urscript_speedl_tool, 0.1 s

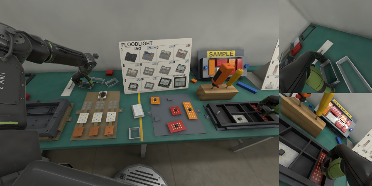R 633 471 297, 0 100 2, -4 -2 100, 5, tips 16 33 124, 16 62 125, 6 45 63, -10 43 56, -22 42 51. L -362 492 518, 0 100 0, 98 0 -21, 77, tips 15 0 124, 24 -91 125, 6 -92 125, -10 -40 66, -21 -39 60. Base. Head 12 48. Camera 507, 0 75 67, 100 0 0

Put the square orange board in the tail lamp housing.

speedl(in_tool([0.044, 0.002, -0.104, 0.00, 0.00, 0.00]), a=5) # right
rq_move(185) # right
set_thumb([-0.005, -0.035, -0.001]) # right
set_index([-0.005, 0.035, -0.001]) # right
set_middle([0.000, 0.000, 0.022]) # right
set_ring([0.000, -0.012, 0.017]) # right
set_little([0.005, -0.006, 0.021]) # right
speedl(in_tool([0.000, 0.000, 0.000, 0.00, 0.00, 0.00]), a=5) # left
rq_move(91) # left
set_thumb([0.000, -0.043, -0.001]) # left
set_index([0.001, 0.018, 0.003]) # left
set_middle([0.002, 0.020, 0.000]) # left
set_ring([0.000, 0.000, -0.023]) # left
set_little([0.000, -0.001, -0.018]) # left
set_base([0.000, 0.000, 0.00])
set_head([0.00, 0.00])
